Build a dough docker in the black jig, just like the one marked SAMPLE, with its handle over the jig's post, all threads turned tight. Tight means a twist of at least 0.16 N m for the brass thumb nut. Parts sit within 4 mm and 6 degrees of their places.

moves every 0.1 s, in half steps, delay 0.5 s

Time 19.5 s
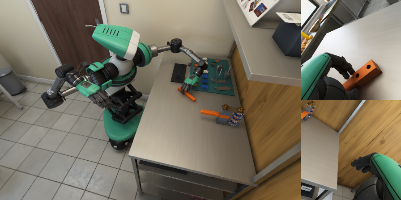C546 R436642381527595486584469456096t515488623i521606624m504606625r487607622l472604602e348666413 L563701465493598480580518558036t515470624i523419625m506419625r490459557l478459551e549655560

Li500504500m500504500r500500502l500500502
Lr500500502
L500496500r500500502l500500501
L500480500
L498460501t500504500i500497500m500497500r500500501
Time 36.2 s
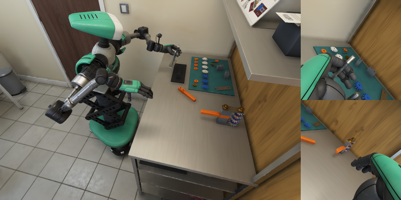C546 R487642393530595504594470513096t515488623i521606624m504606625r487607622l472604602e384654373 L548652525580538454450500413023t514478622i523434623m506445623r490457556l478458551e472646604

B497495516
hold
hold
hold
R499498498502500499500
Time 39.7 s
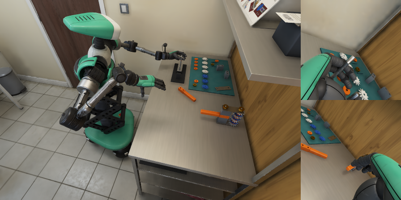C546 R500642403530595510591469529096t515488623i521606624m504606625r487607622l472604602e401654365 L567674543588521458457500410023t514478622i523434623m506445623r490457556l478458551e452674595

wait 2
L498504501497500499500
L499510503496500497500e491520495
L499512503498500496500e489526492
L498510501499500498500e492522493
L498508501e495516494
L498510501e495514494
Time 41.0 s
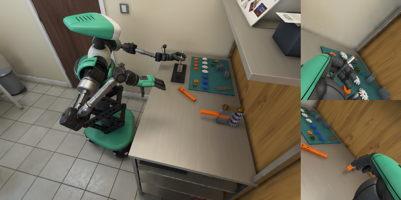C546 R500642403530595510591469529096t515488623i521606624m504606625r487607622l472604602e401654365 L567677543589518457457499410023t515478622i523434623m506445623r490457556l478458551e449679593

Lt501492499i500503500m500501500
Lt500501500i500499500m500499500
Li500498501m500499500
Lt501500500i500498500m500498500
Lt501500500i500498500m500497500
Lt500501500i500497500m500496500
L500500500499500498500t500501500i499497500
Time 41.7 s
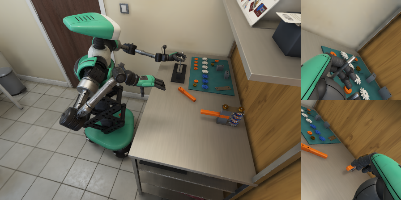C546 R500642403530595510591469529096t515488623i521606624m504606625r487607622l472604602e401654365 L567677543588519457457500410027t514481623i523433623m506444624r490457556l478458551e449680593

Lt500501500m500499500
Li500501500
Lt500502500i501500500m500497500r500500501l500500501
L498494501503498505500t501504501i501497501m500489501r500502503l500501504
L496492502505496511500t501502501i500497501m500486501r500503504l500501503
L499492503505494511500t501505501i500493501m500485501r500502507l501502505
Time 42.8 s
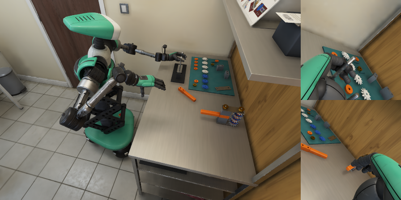C546 R500642403530595510591469529096t515488623i521606624m504606625r487607622l472604602e401654365 L566677543589523460459499409044t515486623i523426625m506428624r490460560l478459554e451679592

L491498504504496509500l501500501
L483496506503498505500t500501500i500498500m500498500
L475494508501498502500t500504500i500495500m500495500
L470492508l500501501
L461492510e479492526
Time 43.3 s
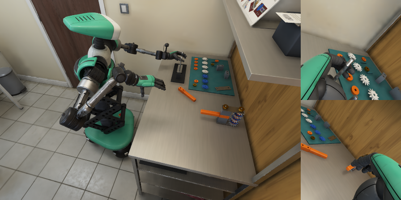C546 R500642403530595510591469529096t515488623i521606624m504606625r487607622l472604602e401654365 L566677544588534466464500407060t515491624i524417625m506416625r490460566l478460558e453677591

L452492512
L451492513t500501500
L456492510
L472496507
hold
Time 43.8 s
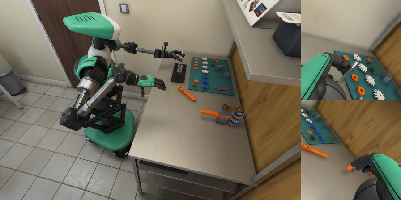C546 R500642403530595510591469529096t515488623i521606624m504606625r487607622l472604602e401654365 L561676546587537468466500406070t515495624i524410625m506410625r490460566l479461559e450676594

hold
hold
hold
hold
hold
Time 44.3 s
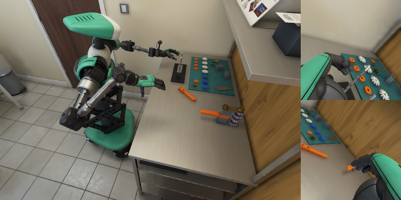C546 R500642403530595510591469529096t515488623i521606624m504606625r487607622l472604602e401654365 L550674548587537468466500406072t515497624i524410625m506410625r490460566l478461560e444675600

L501500502
hold
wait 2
Li500499500m500501500
Lt500504500i498495500m499512498
Lt500509500i495490500m499531483
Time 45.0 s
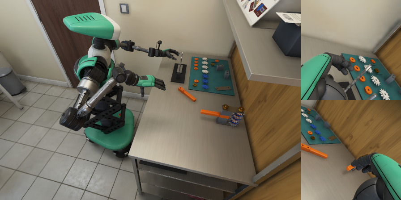C546 R500642403530595510591469529096t515488623i521606624m504606625r487607622l472604602e401654365 L551674548587537468466500406072t515497624i524410625m506410625r490460566l478461560e444675600

Lt500513499i493488499m500543461
Lt501511499i494490498m501531456
Lm501514469
hold
Lt500501500m500501495
hold
L499490498
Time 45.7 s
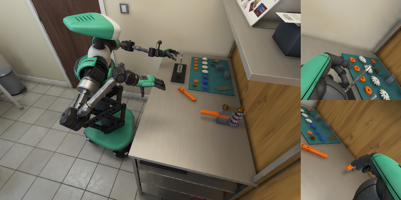C546 R500642403530595510591469529096t515488623i521606624m504606625r487607622l472604602e401654365 L551674548587537468466500406069t515508624i518397625m505450597r490460566l478461560e444675600

L499476498
L500456500e512482501
L498436501e516476501
L498420501e521474498
L497418499e524474495
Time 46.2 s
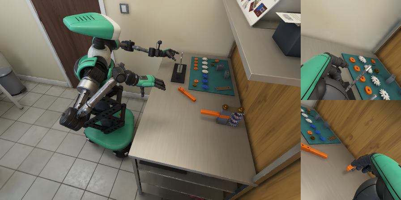C546 R500642403530595510591469529096t515488623i521606624m504606625r487607622l472604602e401654365 L551674548587537468466500406072t515512623i516394624m506457574r490460566l478461560e445675600

L499426498t500493502i500505502
L500442500t500487502i500511502
L501466502t500486501i500511501
L500486500t500493501i500507501
L500496500t500495501i500507501m500500499r500500499l501500499
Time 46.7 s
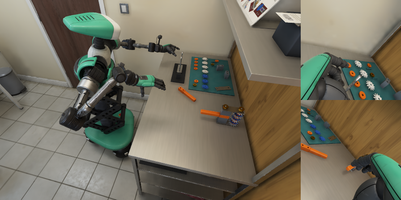C546 R500642403530595510591469529096t515488623i521606624m504606625r487607622l472604602e401654365 L551659548587537468466500406072t515512623i516394624m506457574r490460566l478461560e449670599

Lt500508499i500502500m500499500r501500500l501500500
Lt500503498i500501499r500500501
Lt500502498i499500499m500500501r500500501
Lt500494499 B500500497
Lt500491501i500513500m500500499r500500498l500500499 B501500491
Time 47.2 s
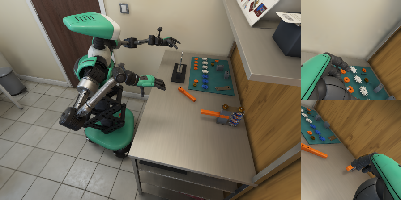C546 R500642403530595510591469529096t515488623i521606624m504606625r487607622l472604602e401654365 L551649548587537469466500406051t515498627i516406626m506457574r490460566l478461560e452667598

Lt500501500i500501500m500500499r500500499l500500499 B502501482
Lt500500499i500497500m501500500l500500501 B503501473
Lt500501499m500500501r500500501l500500501 B503501464
B504501456
B505502448
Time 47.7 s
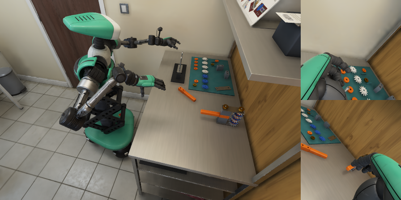C546 R499642402530595509591469528096t515488623i521606624m504606625r487607622l472604602e400654365 L551649548587537468466500406050t515499624i515410625m506456575r490460567l479461560e453667598

B506502442
B506502435
B506502430
B507502425
B508502421
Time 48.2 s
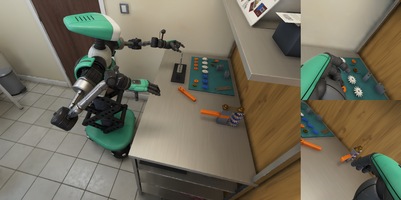C546 R489642390531595506594469517096t515488623i521606624m504606625r487607622l472604602e384654365 L558649528583537458454500411049t515497624i515410626m506456575r490460566l479461560e469667589

B508502418
B508502416
B508502415
B508502414
B508502415
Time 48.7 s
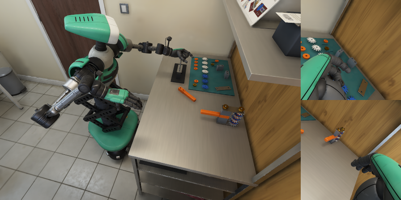C546 R465642370531595498595469493096t515488623i521606624m504606625r487607622l472604602e356654372 L566649486570537438434500425049t515497624i515410626m506456575r490460566l479461560e495667567

B508502417
B508502419
B507502423
L498498501502500499500 B507502428
B506502433
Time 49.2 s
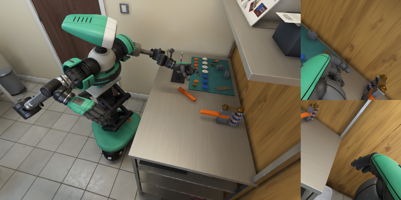C546 R429642354529595489588469465096t515488623i521606624m504606625r487607622l472604602e326654390 L561649434548537420414500449049t515497624i515410626m506456575r490460566l479461560e518667532

B506502439
B505502446
L501500502 B504501453
B504501460
B503501469
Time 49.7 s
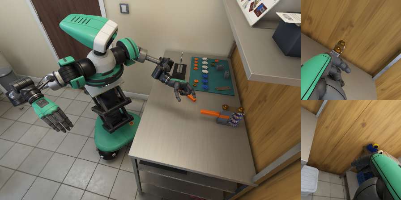C546 R393642350525595481575469441096t515488623i521606624m504606625r487607622l472604602e305654412 L542649390524537410403500475049t515497624i515410626m506456575r490460566l479461560e528667497

B502501478
B501500487
hold
hold
hold
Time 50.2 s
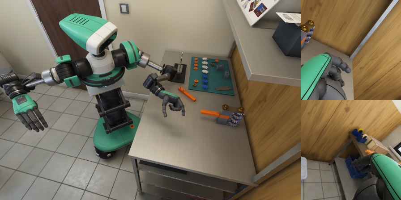C546 R370642353521595477563469429096t515488623i521606624m504606625r487607622l472604602e295654428 L524649366507537408400500492049t515497624i515410626m506456575r490460566l479461560e529667475

L512502516502496499500
L527506533503492501500
L545510556505486502500
L559514571507482501500e521482567
L567516583509480500500e522472578
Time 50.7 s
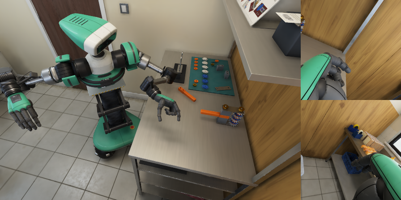C546 R366642353520595476561469427096t515488623i521606624m504606625r487607622l472604602e294654430 L521649362504537407400500495049t515497624i515410626m506456575r490460566l479461560e529667472

L570516586510480502500e520468583
L570518584510478502500e516464583
L570518584510478502500
L570516584508478503500
L570516584508478503500
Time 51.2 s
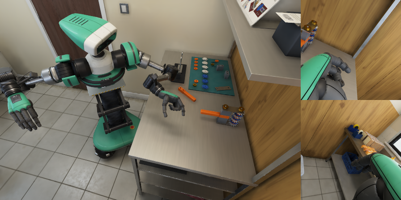C546 R367642353520595476561469427096t515488623i521606624m504606625r487607622l472604602e294653430 L531652374514541410401500485049t515497624i515410626m506456575r490460566l479461560e534664486

L570516584508478503500
L570518584509478505500
L570518584509478505500
L570516584509478505500e471418560
L570516584509480505500e466426550
